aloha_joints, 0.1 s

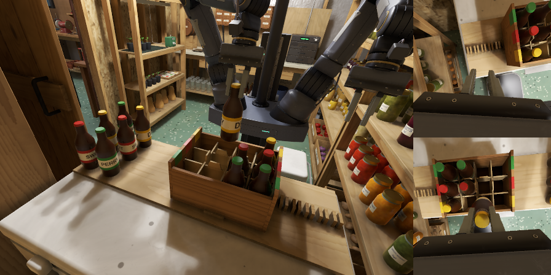R joints -4 26 42 94 -43 75 57, 449 -45 319, 26 0 -97, -1 -100 0, 26. L joints -13 -2 -13 110 -17 53 -12, 422 269 295, 33 -9 -94, -27 -96 0, 23. Torso joints 581. Base. Camera 978 64 500, -80 -28 -53, -36 93 5
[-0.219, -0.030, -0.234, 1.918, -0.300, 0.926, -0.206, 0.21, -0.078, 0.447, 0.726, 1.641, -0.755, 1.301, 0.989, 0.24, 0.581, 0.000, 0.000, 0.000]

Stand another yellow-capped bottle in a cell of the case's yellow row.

[-0.219, -0.030, -0.234, 1.919, -0.299, 0.925, -0.207, 0.21, -0.201, 0.548, 0.701, 1.580, -0.797, 1.318, 1.089, 0.00, 0.581, 0.000, 0.000, 0.000]
